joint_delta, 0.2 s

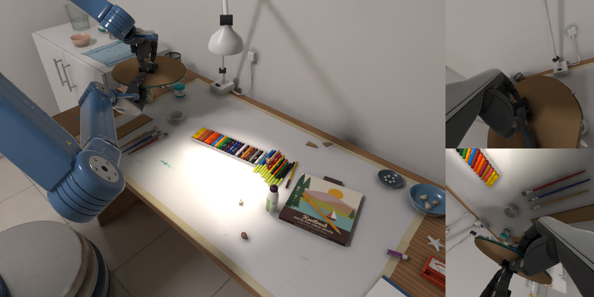R joints 18 50 -58 124 -8 -41 -122, 656 -125 935, 87 46 16, 14 8 -99, 0, tips 22 38 179, 29 58 163, 7 58 157, -15 57 154, -39 98 155. L joints 81 5 -101 93 40 -106 120, 726 -85 974, 14 12 -98, -83 -53 -18, 9, tips 24 -44 156, 25 -88 157, 9 -62 105, -14 -57 93, -30 -55 84. Torso joints 470. Camera 37 -1117 1551, 56 53 -64, 68 -73 0

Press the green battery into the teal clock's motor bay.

R493497504498489504505500t500517497i498487491m500495498r500500500l500501500 L509514509529506482500501t499500500i500500500m500499499r500500500l501500500
